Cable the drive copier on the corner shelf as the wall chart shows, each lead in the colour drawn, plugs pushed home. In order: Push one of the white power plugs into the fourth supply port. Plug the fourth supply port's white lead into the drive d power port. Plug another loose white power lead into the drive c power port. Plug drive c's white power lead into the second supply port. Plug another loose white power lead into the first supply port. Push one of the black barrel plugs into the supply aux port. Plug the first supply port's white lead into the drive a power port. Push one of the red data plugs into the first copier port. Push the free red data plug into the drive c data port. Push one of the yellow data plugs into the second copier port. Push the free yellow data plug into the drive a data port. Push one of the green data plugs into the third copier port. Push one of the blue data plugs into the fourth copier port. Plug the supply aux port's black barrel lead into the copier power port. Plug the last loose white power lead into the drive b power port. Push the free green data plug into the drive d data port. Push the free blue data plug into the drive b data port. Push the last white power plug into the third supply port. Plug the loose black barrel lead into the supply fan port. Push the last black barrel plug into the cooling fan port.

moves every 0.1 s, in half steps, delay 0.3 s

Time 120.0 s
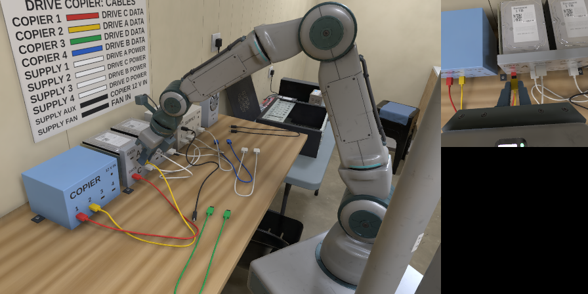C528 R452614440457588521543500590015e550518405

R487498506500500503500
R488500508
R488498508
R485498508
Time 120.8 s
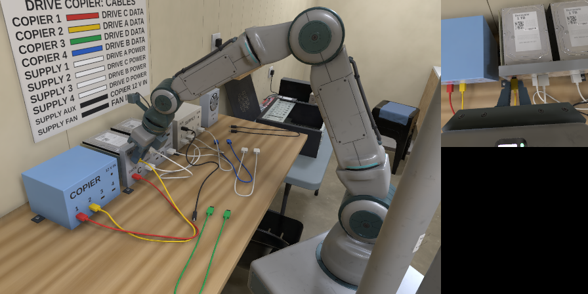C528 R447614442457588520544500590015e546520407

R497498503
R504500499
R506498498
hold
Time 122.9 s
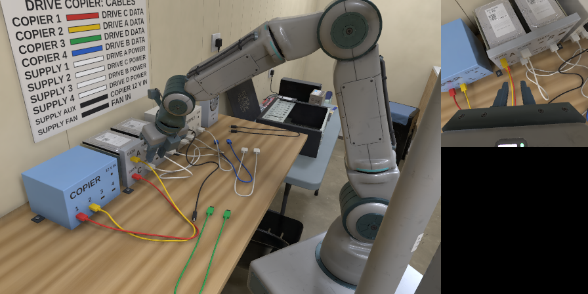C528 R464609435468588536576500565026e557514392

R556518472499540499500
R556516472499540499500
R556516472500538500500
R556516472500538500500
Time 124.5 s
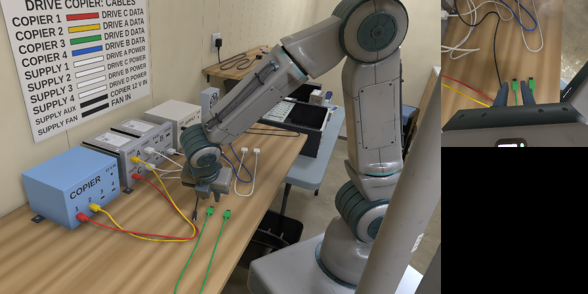C528 R501625416511588546597500475026e559513385

R499534499
R499538499
R499534499
R500530500
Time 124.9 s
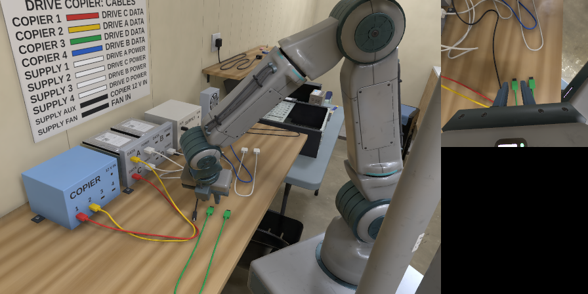C528 R501628416512588545597500475026e556514385

R500526500
R500516500
hold
hold
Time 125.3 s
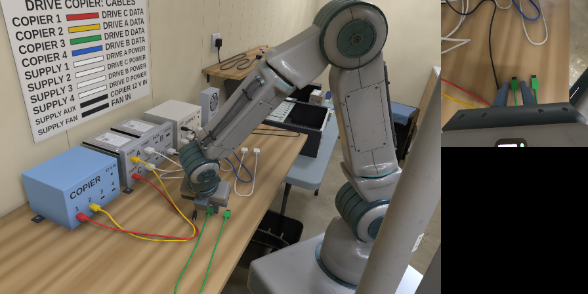C528 R500635416512588545597500475026e550516384

R500502500500500500474
hold
hold
hold
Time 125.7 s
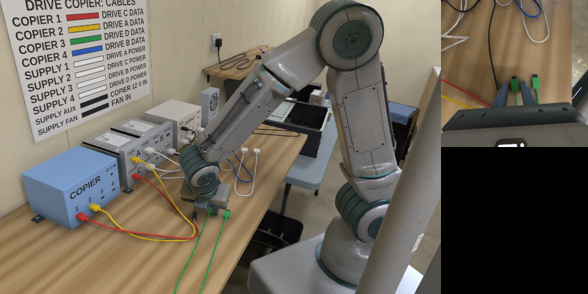C528 R500635415511588546597500475015e550516384

R501498501
R501480501500496500500
R500456500500490500500
R497436500500480500500
R490428501500470500500
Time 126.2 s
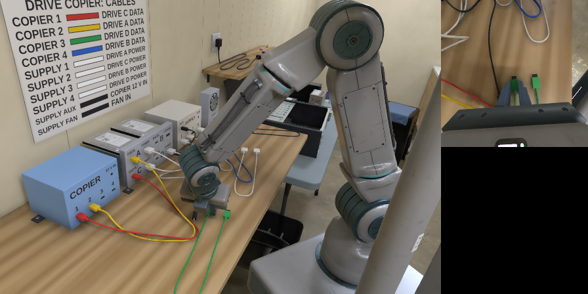C528 R500635416511588546597500475015e551516384

R477434501500466500500
R462446499500464500500
R451466498501464499500
R442484498501464499500
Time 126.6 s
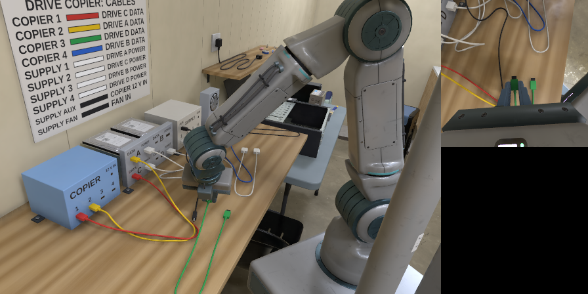C528 R499621416503588547600501493015e565511385

R431496497500462500500
R419498496499462501500
R415500495500462500500
R415500495501462501500
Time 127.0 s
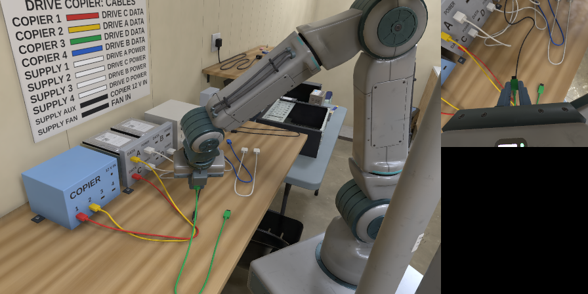C528 R487615415491588546598500520015e563512386

R417500493500464503500
R418500495499464501500
R418500495500462500500
R422502494501462501500
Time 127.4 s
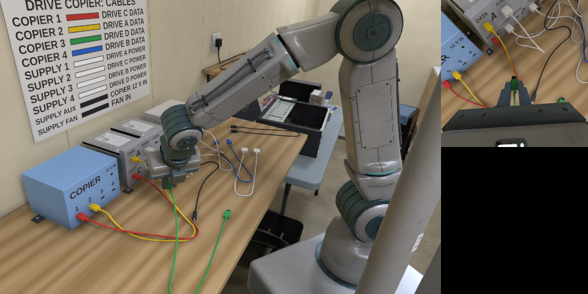C528 R471615414480588543590499544015e556514386

R437506495500464503500
R448514498499464501500
R450532501500464500500
R449550503500466500500
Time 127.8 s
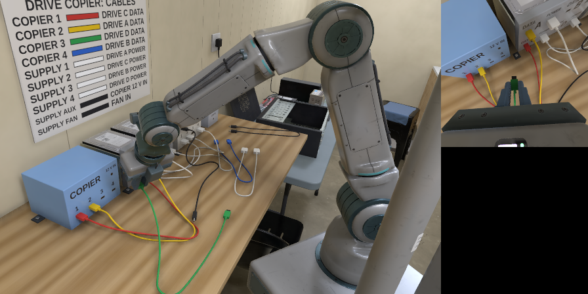C528 R452615412467588534572500569015e546518389

R460556503500470500500
R476550503499474501500
R491528502499484501500
R499510501
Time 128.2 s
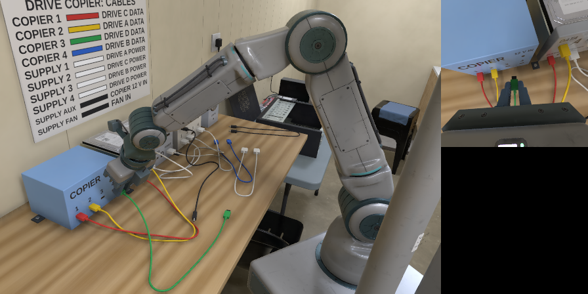C528 R442622412460588526554500584015e539522393

hold
hold
R493500504499500499500
R484500506497500497500
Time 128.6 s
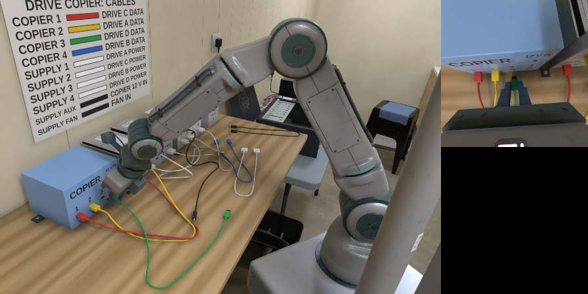C528 R439629413457588520543500590015e535525397

R483502507
R485500508
R487498506
R487498506
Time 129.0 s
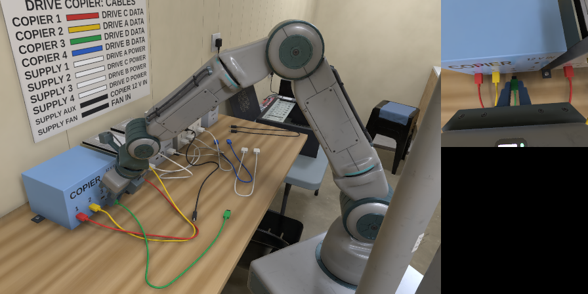C528 R437629413458589519543501590015e533526399

R488500508
R485500508
R482500510
R480500510
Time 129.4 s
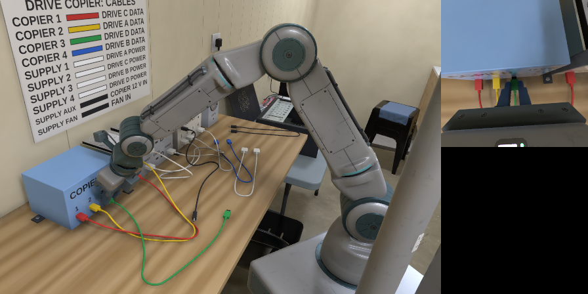C528 R434629414459589519543501590015e532527400

hold
hold
R496500501
R503500497
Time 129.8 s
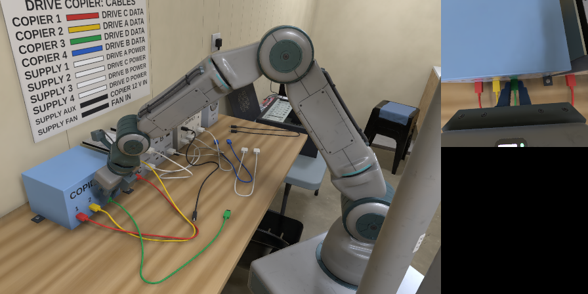C528 R433629415460590519543501590015e530529401

R504500499
R504500499
hold
hold
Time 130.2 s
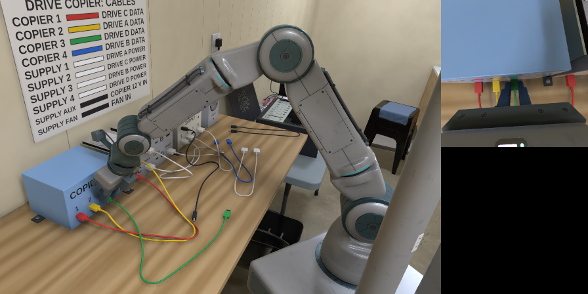C528 R433629415458589519543501590015e531528400

R504500499500502497510
hold
R504500499500500500500
R501500501
R509488498500502500500
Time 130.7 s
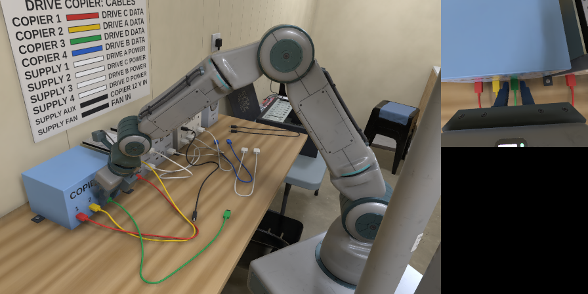C528 R433629415459589520544500590025e531528400

R522468491500504500500
R542450484500508500500
R564442478500512500500
R576446492500518500500
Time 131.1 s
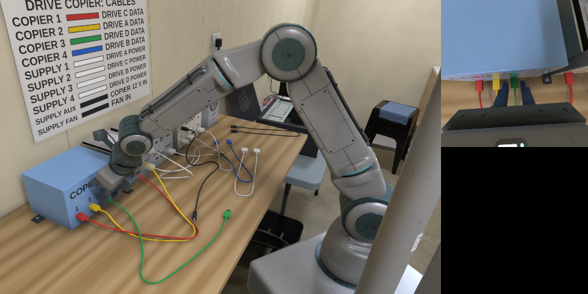C528 R435627414459589520544501590025e532527399

R578458519500520500500
R572476551500520500500
R566490578500522500500
R564498590501522499500
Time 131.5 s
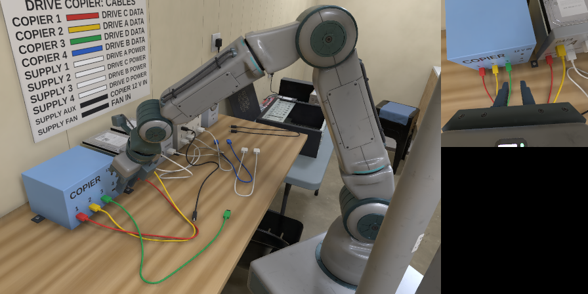C528 R449616412460589524553501585025e545519394

R562500592500520497500
R561500593500518500500
R562500594500518500500
R562500594500520500500
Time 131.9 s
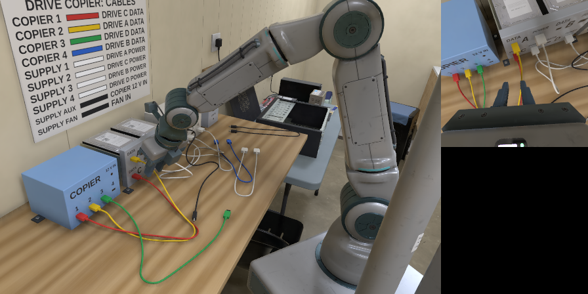C528 R465614432466589531567500574025e557514396

R562500594500520500500
R562500594501520499500
R564500593501520499500
R562500592500520500500
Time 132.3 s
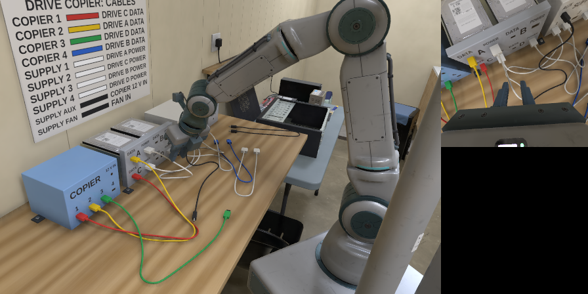C528 R476614450469589535576501565025e561513398

R561500593500518500500
R561500593500518500500
R564500593501520499500
R564498593501520499500
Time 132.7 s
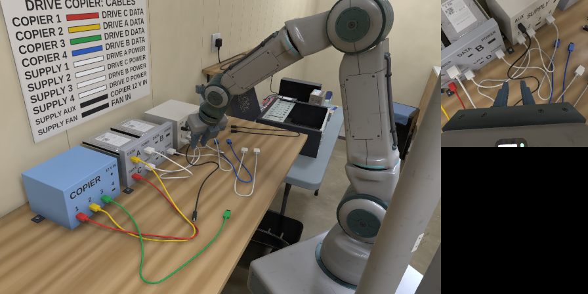C528 R491614473476589539585501552025e563513404

R561498593500520500500
R557502591501520501500
R549506585503524500500
R523520581501524499500
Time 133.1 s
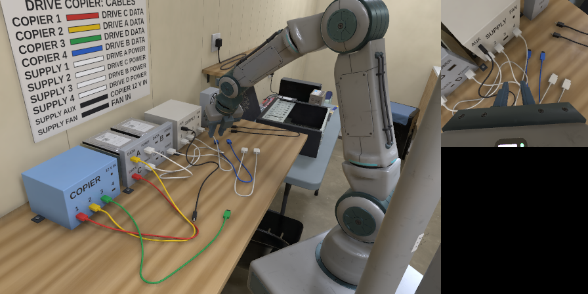C528 R503614490481589542591500540025e563515409

R490538579500522500500
R468546566500518500500
R459540541501512499500
R468526518503508500500
